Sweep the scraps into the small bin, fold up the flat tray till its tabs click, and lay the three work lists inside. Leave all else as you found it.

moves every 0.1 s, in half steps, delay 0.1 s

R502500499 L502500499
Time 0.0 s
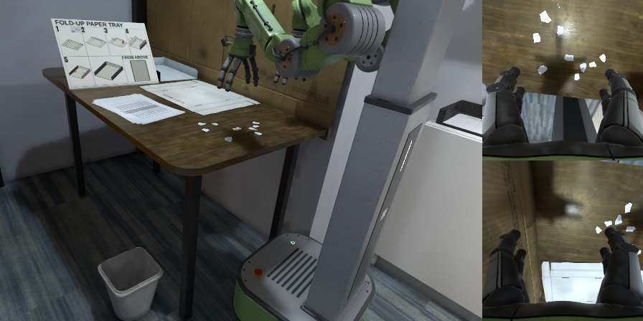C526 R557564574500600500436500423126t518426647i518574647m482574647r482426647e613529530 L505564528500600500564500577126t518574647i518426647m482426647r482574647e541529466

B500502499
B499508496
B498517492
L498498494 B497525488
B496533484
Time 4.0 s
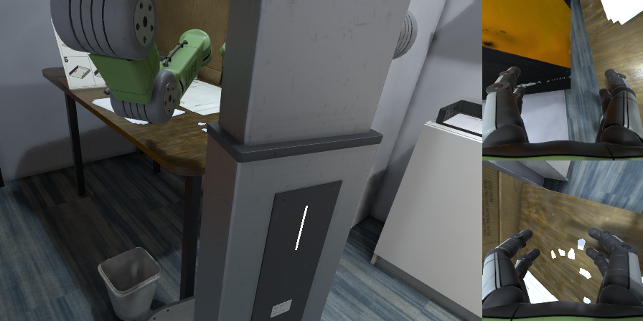C526 R532584527552575541474559424084t518447647i518547647m482547647r482453647e549536442 L429574480425564517565565540126t518574647i518426647m482426647r482574647e462543395

R499506594520446453500t500509500i500489500m500489500r500511500 L495470565525542550500
R495504592519448455500t500509500i500488500m500488500r500512500 L507468569522544547500
R494502587519448457500t500509500i500488500m500488500r500512500 L515470572520546541500
R494502585517448459500t500509500i500487500m500487500r500513500 L520474575515548535500
R497504579514450461500t500512500i500487500m500487500r500513500 L522482574511548531500
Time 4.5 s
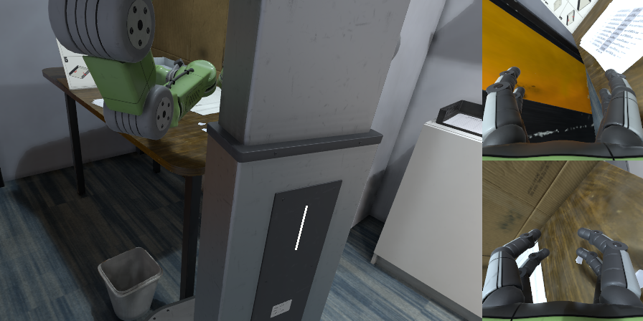C526 R531585553550544575536568437053t518461647i518529647m482529647r482471647e546543446 L429565500420524555547582533126t518574647i518426647m482426647r482574647e461548390

R500504574512452465500t500512499i500494499m500494499r500506499 L520486572510546526500
R507506566509454468500t500513499i500494499m500494499r500506499 L518490572507546523500
R514508559508456469500t500513500 L515492569504544520500
R521508548508456472500t500503499i500493498m500493498r500507498 L507494566500542518500
R527510540506458473500t500512495i500477491m500477491r500523491 L498496562500540518500
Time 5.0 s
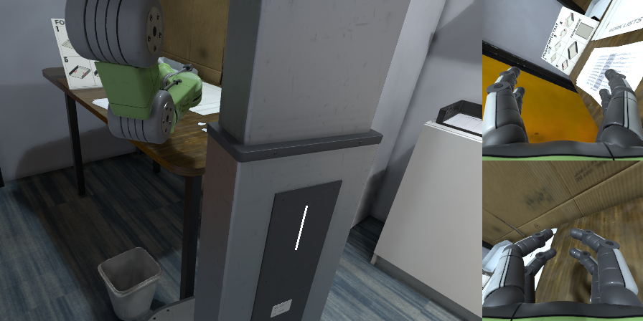C526 R532586573525524594576554465022t518480647i518518646m482518646r482482646e547547447 L435562520445505583539590520126t518574647i518426647m482426647r482574647e462551391

R533506529505458475500t500503500i500500501m500500501r500500501 L492494558500540516500
R537504521503460476500t500510498i500492497m500492497r500508497 L485492553499538517500
R539500508503460476500t500495503i500511505m500510504r500490504 L477488549499536517500
R541498501503460473500t500497502i500508503e505516490 L473488545499534517500
R540496491502460472500e505508496 L470486539497534518500
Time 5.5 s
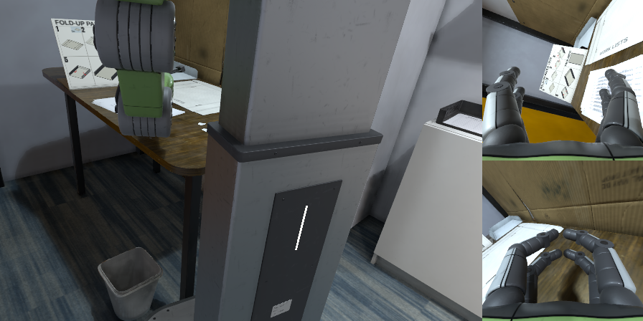C526 R540588579494520598594535499010t518485646i518511645m482511645r482489645e549551445 L432560536475500597529595508126t518574647i518426647m482426647r482574647e462552399

R538490486505460472500 L469488535494534518500
R536494477502460469500i500501500 L474490531493534519500
R535494470501460465500 L478496527490534522500
R532494464500458460500 L484504524484534522500
R531498457497456457500 L490512522479534521500
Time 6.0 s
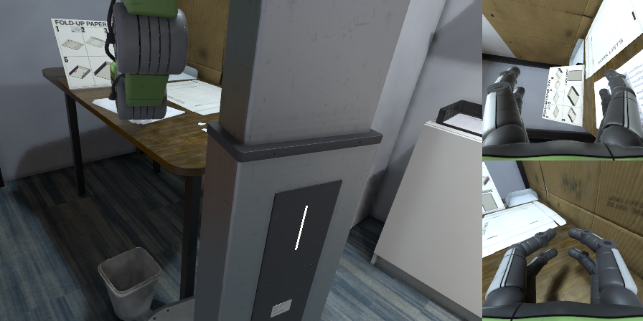C526 R549587574465524591594506534018t518483647i518517647m482517647r482483647e550552445 L426559545506504600511599495126t518574647i518426647m482426647r482574647e455549411

R533500453496454456500 L497522518473536524500
R536504450495452451500 L503530516468536525500
R541508446492450446500 L509538513461534526500
R546510444490448443500 L516546510456532525500
R555506441487448442500 L521550506450528528500
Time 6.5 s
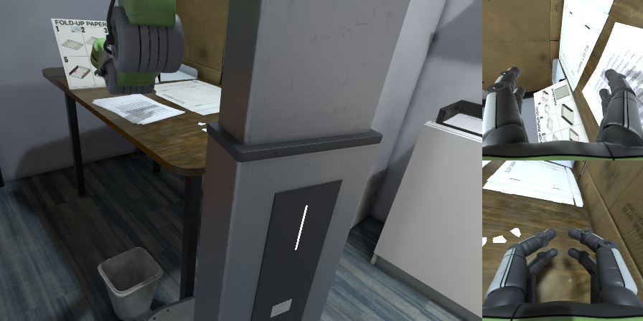C526 R559589560447548569565471570018t518483647i518517647m482517647r482483647e553550449 L428568550532535588484593468126t518574647i518426647m482426647r482574647e445540426

R564504442484446439500 L521550503445526532500
R575498440480444438500 L519544497442522534500
R585488442479446436500 L515536493441516538500
R596474443476446436500 L511518491442510546500
R603460445472446437500 L506500492444506551500
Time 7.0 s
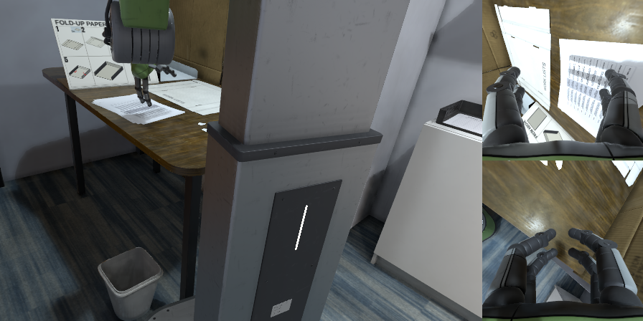C526 R579590543459584535505464593018t518483647i518517647m482517647r482483647e560545457 L432581549528581551451558435126t518574647i518426647m482426647r482574647e443527443

R610444447470450438500 L502478493451500556500
R604436452469454443500 L500462494459496557500
R579440463475466456500 L499456496471496546500
R550454475482480470500 L499464498484496533500
R522474486490490485500 L499480498493498517500
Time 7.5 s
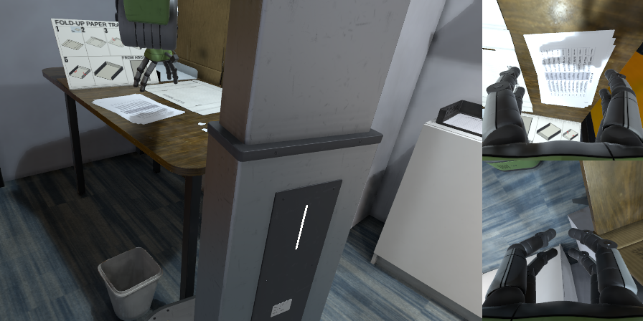C526 R605577530496600503458495591018t518483647i518517647m482517647r482483647e566536466 L431575547486597517437505422126t518574647i518426647m482426647r482574647e451511459

hold
Re501496504 Le501512504
L500500497500500500500
hold
hold
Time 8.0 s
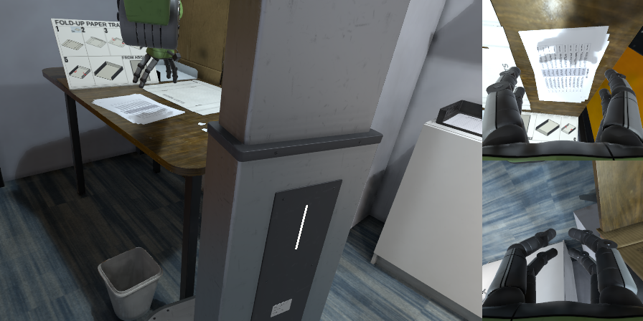C526 R607575529500600500455500589018t518483647i518517647m482517647r482483647e566535467 L431574547481597515438500422126t518574647i518426647m482426647r482574647e453511461

hold
L499500496
L500500494
R499498496
hold
hold
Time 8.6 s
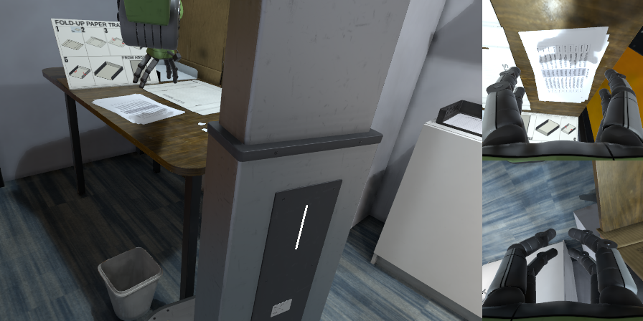C526 R607575529500600500455500589018t518483647i518517647m482517647r482483647e566535467 L431574547481597515438500422126t518574647i518426647m482426647r482574647e453511460

hold
R499502498 L497502497
R499514498e500514500 L497516497e498516504
R499532498e500534500 L500534497e500536503
R499546498e500548500 L500546497e500548503
R499548498e500550500 L499548498e500548503
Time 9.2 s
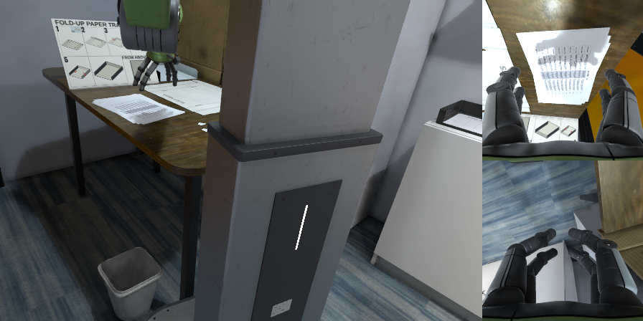C526 R607579529500600500455500589018t518483647i518517647m482517647r482483647e566538467 L431578547481597515438500422126t518574647i518426647m482426647r482574647e453515460

R500542497e500546500 L499542498e500546503
R500532497e501536502 L499532496e500536503
R500514497 L499514496e500518503
hold
hold
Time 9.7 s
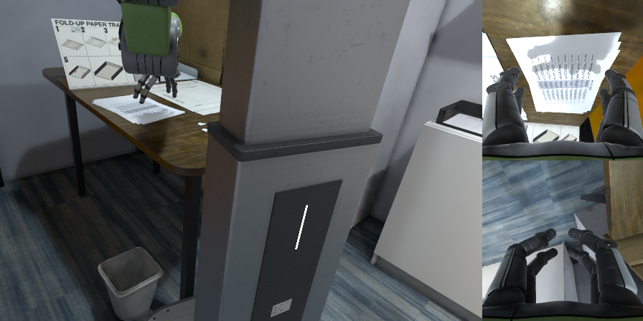C526 R607589529500600500455500589018t518483647i518517647m482517647r482483647e566548467 L431588547481597515438500422126t518574647i518426647m482426647r482574647e453526460

L500500497
hold
hold
L500510497
L503526497
L506544498
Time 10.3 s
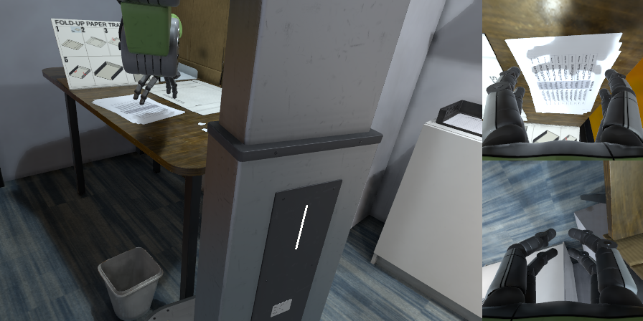C526 R607589529500600500455500589018t518483647i518517647m482517647r482483647e566548467 L431589547481597515438500422126t518574647i518426647m482426647r482574647e453526460

L506554498
L503554497
L500546497500502500500
L486532493
L470516489500504500500
